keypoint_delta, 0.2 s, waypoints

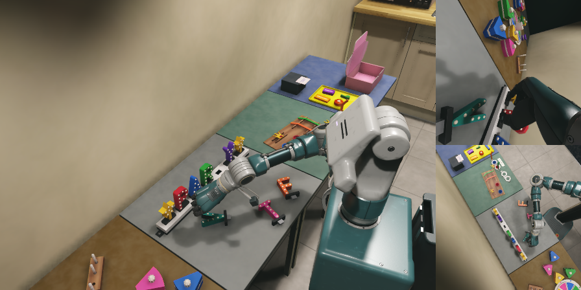R -96 955 791, -42 82 39, -68 0 -74, 17, tips 15 24 124, 15 69 126, 6 43 74, -10 41 65, -21 39 59. Base. Camera 1045, -2 64 77, 100 4 0

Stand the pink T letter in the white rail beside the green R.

R522492519526520473530520482t500500500i500500500m500500500r500500500l500500499
